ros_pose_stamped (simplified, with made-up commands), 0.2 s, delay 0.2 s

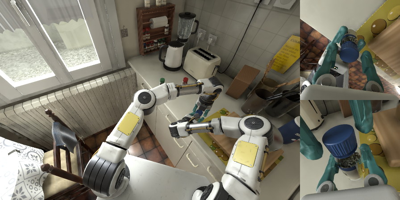R 487 -154 70, 75 -62 -21, -64 -77 0, 38. L 480 -150 126, 0 0 -100, -30 -95 0, 46. Camera 19 19 694, 63 17 -76, 26 -97 0
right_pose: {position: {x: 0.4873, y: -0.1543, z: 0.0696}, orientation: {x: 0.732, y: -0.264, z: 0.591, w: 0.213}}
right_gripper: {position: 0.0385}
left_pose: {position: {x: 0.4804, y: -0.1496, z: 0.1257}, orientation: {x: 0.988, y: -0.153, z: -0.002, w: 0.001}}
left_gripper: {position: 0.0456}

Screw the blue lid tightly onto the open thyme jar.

right_pose: {position: {x: 0.4871, y: -0.1546, z: 0.0701}, orientation: {x: 0.732, y: -0.263, z: 0.592, w: 0.212}}
right_gripper: {position: 0.0289}
left_pose: {position: {x: 0.4803, y: -0.1499, z: 0.1332}, orientation: {x: 0.988, y: -0.157, z: -0.002, w: 0.000}}
left_gripper: {position: 0.0538}
